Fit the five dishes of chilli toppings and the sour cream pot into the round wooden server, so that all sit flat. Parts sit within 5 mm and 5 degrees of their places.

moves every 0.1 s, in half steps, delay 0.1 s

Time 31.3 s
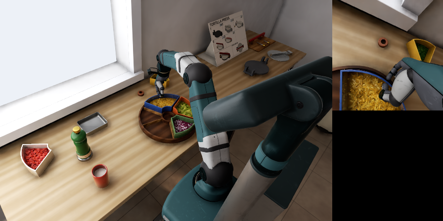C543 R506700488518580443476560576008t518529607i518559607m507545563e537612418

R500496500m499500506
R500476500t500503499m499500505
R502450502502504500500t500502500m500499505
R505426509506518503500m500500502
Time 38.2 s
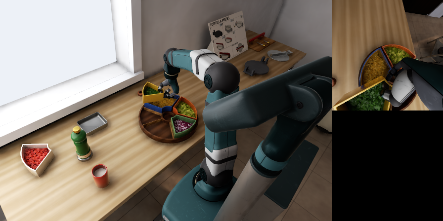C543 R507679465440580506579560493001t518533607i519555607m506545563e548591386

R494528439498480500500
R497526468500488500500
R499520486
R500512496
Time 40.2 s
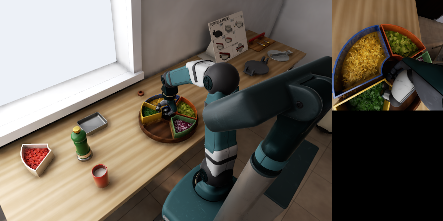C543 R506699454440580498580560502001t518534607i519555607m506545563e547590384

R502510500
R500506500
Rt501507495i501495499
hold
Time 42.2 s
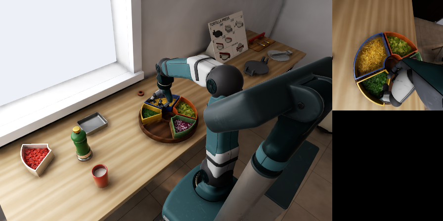C543 R497683454439579497579561506010t518529606i518565608m506543574e548589379

R370482513506482505500t500499500
R367486503506482505500
R366488493506482505500
R367492481504482504500
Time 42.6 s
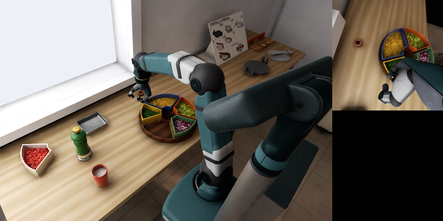C543 R470679456438578492576562517011t518529606i518565608m506543574e537593386

R370496469502480502500t500499500i500501500
R372500455502480502500
R375504448502480502500
R379504440502480502500
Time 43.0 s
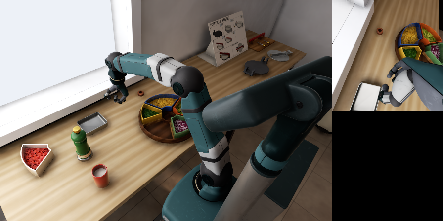C543 R444678449439578484572563528012t518528606i518566608m506543574e524599390

R382506434500480502500
R389510427500480502500
R393512419500480502500
R402514412500480502500
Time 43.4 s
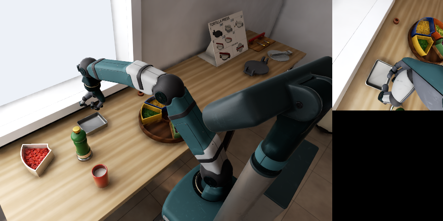C543 R420680435442577475568563538012t518528606i518566608m506543574e511607389

R407518406500480502500t499499500i499501499
R415522399500482502500
R424522394500484502500t500499500
R436522397500484502500
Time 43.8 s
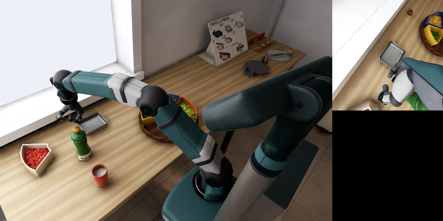C543 R402683415445577468562563547013t517527606i517567607m506543574e499615384

R445520404500486502500
R459518424500490502500
R469512443500492502500
R481506464500494502500
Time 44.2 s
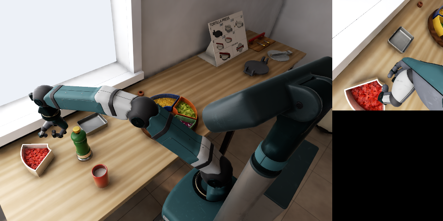C543 R392687396448577463557564552013t517527606i517567607m506543574e492621377

R490504479
R495502489
hold
hold
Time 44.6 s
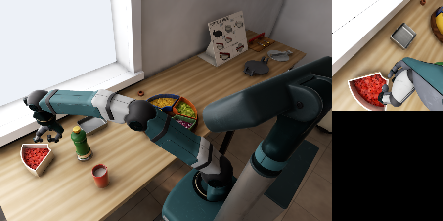C543 R390688392448577462555564553013t517527606i517567607m506543574e490622375

hold
R498518502499500492500
R494538501497500486500
R492554501497500488500
R496554500499500494500
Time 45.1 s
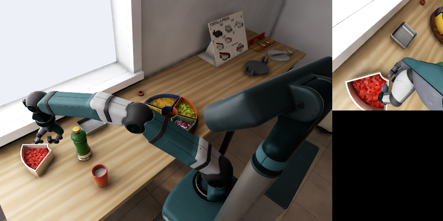C543 R389692392452579461558562553013t517527606i517567607m506543574e487627376

R500548500
R500546502
R500532502500500500500
R502520500
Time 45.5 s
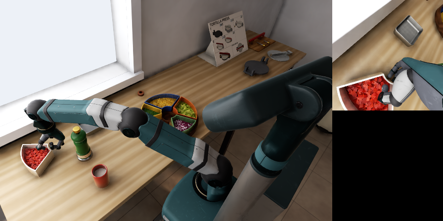C543 R389702392454580461560560552013t517527606i517567607m506543574e484632376

R502510500
hold
hold
R500498500
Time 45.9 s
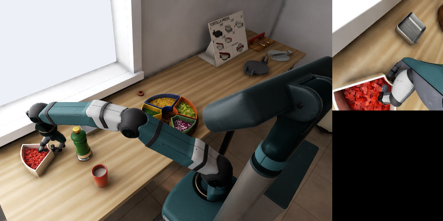C543 R389705392454580461560560552013t517527606i517567607m506543574e484633376

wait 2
Rt500505500i500496500
hold
R500500500i500496500
Ri500496500
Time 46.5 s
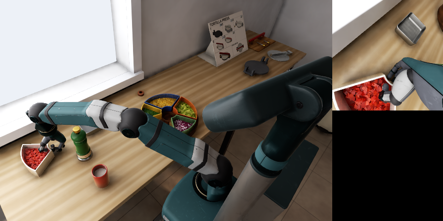C543 R389705392454580461560560552008t517531606i518564607m506543574e484633376

Rt500501500i500496500
Rt500497500i501496500
Rt500496500i501495500
Ri501495500
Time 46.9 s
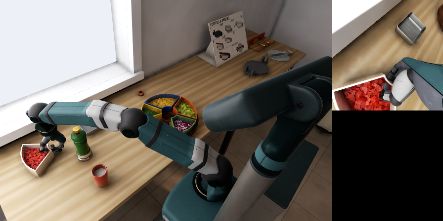C543 R389705392454580461560560552006t517531606i518560607m506543574e484633376

Ri500495500
Rt500502499i500500499
Rt500505499i500499498m500500498
Rt500506499i500498498m500500497
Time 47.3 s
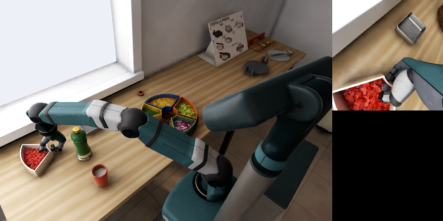C543 R389705392454580461560560552006t517529606i519557607m506543574e484633376

Rm500500497
Rt501504499i501497500m500500497
Rt501505498i501496499m500500497
Ri501495498m500500497
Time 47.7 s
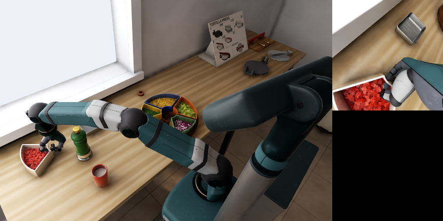C543 R389705392454580461560560552002t518533606i519556607m506544571e484633376

R500498500t500506497i500494498m500500497
R500490500t501507496i501493497m500500497
R500472500t500507496m500500497
R500448500
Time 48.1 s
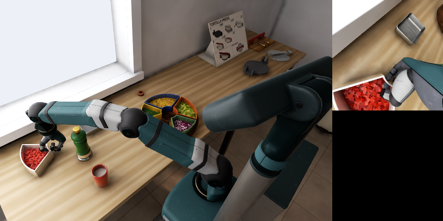C543 R389704392455580461560560552001t518533607i519555607m506544567e484633376

R500426500m500500497
R500410500
R502402502
R508400505i500495498m500501499
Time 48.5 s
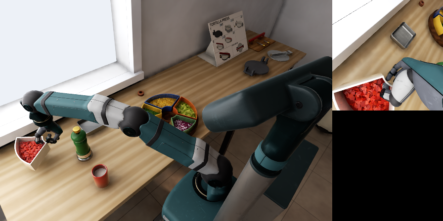C543 R389688392454580461560560552001t518533607i519555606m506544564e485631376

R523400510500496500500
R550400521500494500500
R575400531500492500500
R591402539500492500500
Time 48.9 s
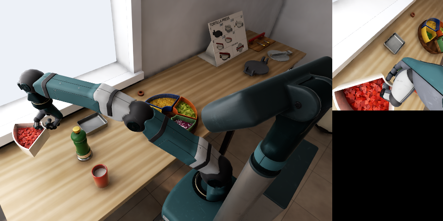C543 R396668395456580459559560554002t518533608i519555606m506545563e488625377

R596410542500492500500
R602418544500490500500
R610428545500488500500
R616442548500488498500
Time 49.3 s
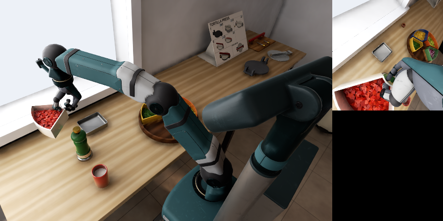C543 R416650404458580457555560558002t518533608i519555606m506545563e506606378

R622458550500488498500
R625474554500488498500
R627488555500488500500
R625500554500488500500t501508494i501495499
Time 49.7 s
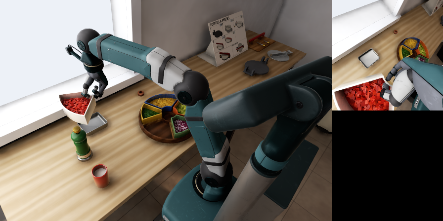C543 R441643414462580454550560562002t518533608i519555606m506545563e525594377

R625510552500488498500
R625520554498488498500
R624532552498488498500
R620546552500488500500
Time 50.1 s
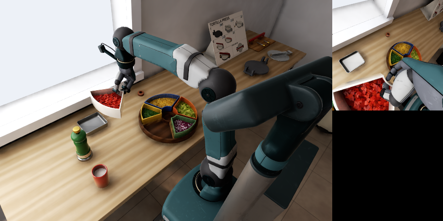C543 R467646425466580450545560566001t518533607i519555606m506545563e542589373

R614560549500490500500
R608572547500490500500
R602582544500490500500
R596590542500490500500
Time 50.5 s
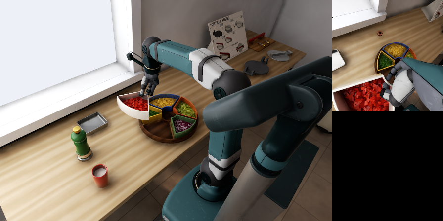C543 R490658435470580448540560569001t518533607i519555606m506545563e550587370

R591592539500492500500t500508494i500496499
R585590536500492500500
R570578529500494500500
R548566521500496500500
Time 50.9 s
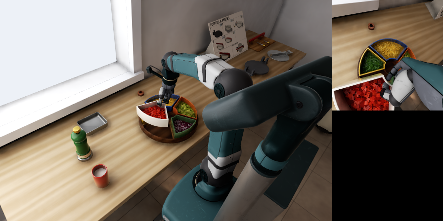C543 R508676442473580446536560571001t518534607i519555606m506545563e552587372

R527548513
R512532505
R502518500
hold
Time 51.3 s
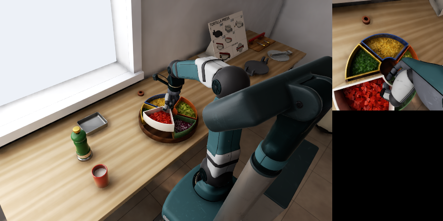C543 R513686444474580446535560572001t518534607i519555606m506545563e552588376

hold
hold
R502512500498498500500
R502526500
R500532500
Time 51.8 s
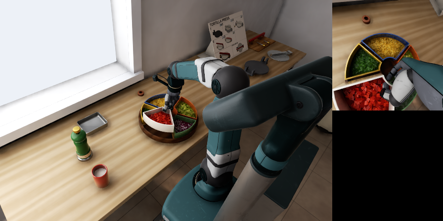C543 R513687444474580446535560572001t518534607i519555606m506545563e551588377

R500530500
R500524500
R500520500
R500516500
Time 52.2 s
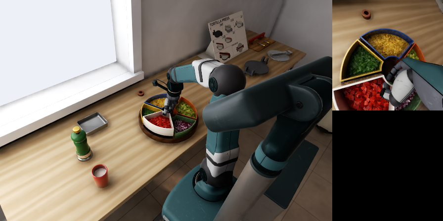C543 R513693444474580445534560572001t518534607i519555606m506545563e550589380

R500514500
R502512500
R502512500
R500514500i501496500
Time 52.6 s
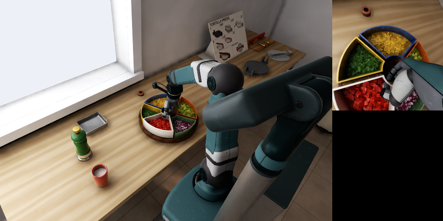C543 R513697444474580445534560572001t518534607i519555606m506545563e549589382

R500514500
R500512500
R500510500
hold
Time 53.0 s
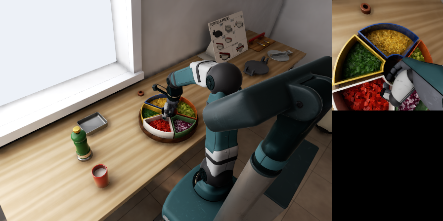C543 R513700444474580445535560572001t518534607i519555607m506545563e549590383

hold
hold
R498500496500498500500t500504497i500498500
R498498498t500499500i500499500
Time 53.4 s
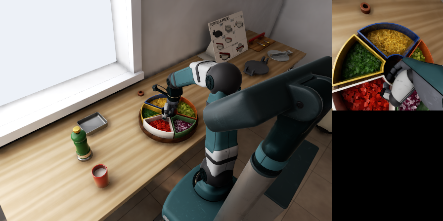C543 R513700444474580446534560572001t518534607i520555606m506545563e548590384

Rt500498500i500502500
Rt500496500i500504500
Rt500494499i499508500m500499503
Ri499508501m500500506
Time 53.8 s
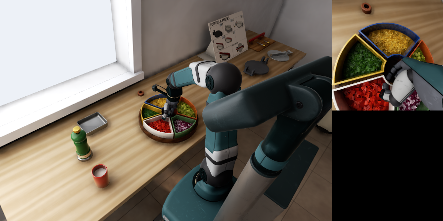C543 R513700444474580446534560572005t518531607i519558606m506545563e548590383

Rt500499499i499505501m500498507
R502496498i499502501m500499507
R502476498t500502500m500500505
R500452498m500501504
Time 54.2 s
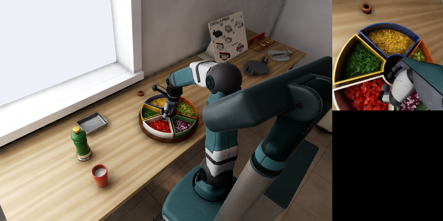C543 R513699444475580445534560572010t518528606i518564608m506543571e548590383

R494428495502498500500
R485418485506494503500i500501500
R464432454514480505500
R439454424523466510500t500499500
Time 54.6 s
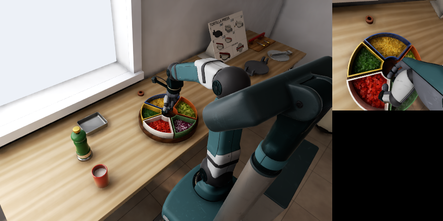C543 R511685442475581447531558575010t518529606i518565608m506544574e552588375

R425476402527456515500
R418488394527454517500i500501500
R414494391524452518500
R410494391522452518500
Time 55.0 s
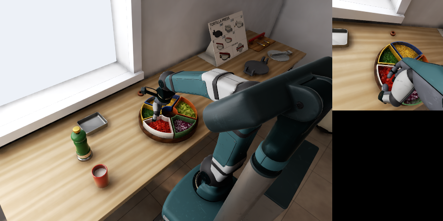C543 R497680423481588456500544590011t518528606i518565608m506544574e560586358

R410494389518452520500
R411494387516454520500t499499500i499501500
R411494385514454521500
R411494383512454521500
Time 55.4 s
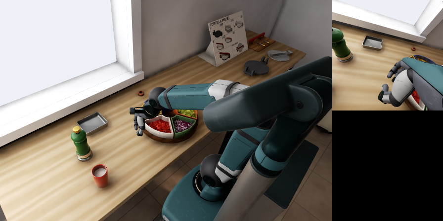C543 R481679402483591463464530589012t517528606i517566608m506544574e569587352

R411494383512452523500t500499500
R413494383512454523500
R418494390512456523500
R427496400510462523500
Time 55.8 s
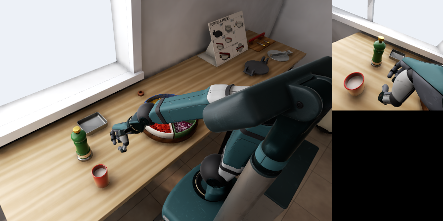C543 R464678381482592466434514574013t517527606i517567608m506544574e571587356

R442496418506470519500
R458498438505478515500
R472498457503486510500
R485500472501492508500
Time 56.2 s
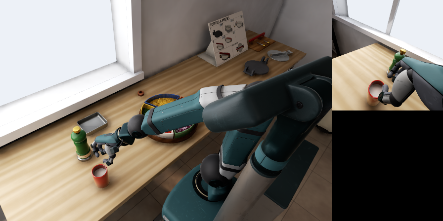C543 R453677367478592467420502559013t517527606i517567608m506544574e566586359

R491502485500496504500
hold
R498500498
hold
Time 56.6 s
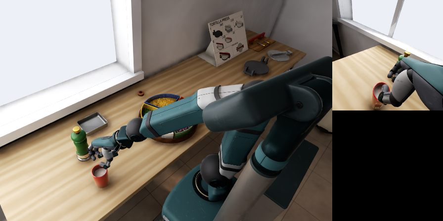C543 R451677365477591467418500557013t517527606i517567608m506544574e565586359

Ri500501500
Rt500497504i499504506m500500504
Rt501487513i499516515m499503521
Rt500475518i500530517m498525543
Rt500468513i502533509m498548545
Rt500474505i505521502m499558530
